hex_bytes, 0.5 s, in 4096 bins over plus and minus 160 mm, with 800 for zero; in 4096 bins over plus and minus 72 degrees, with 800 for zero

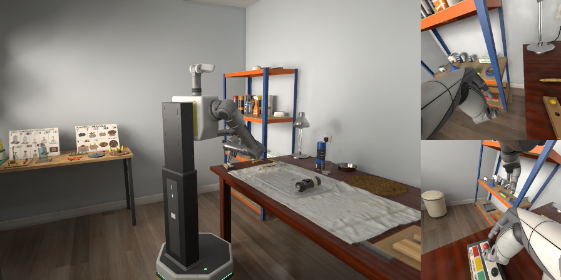R 152 597 2212, -30 94 15, 45 0 89, 18, tips 14 25 135, 16 71 136, 7 47 80, -11 43 71. L 306 547 2450, 29 94 -17, -51 0 -86, 13, tips 15 -30 134, 16 -71 135, 7 -47 80, -11 -44 71. Base. Camera 660, 0 19 98, 100 2 0

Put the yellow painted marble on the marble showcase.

57A73A451800800800E1980B84B80580080080080080080080080080086981A84B7FE7F67F1E03800800800800800800800800800800800800800800800
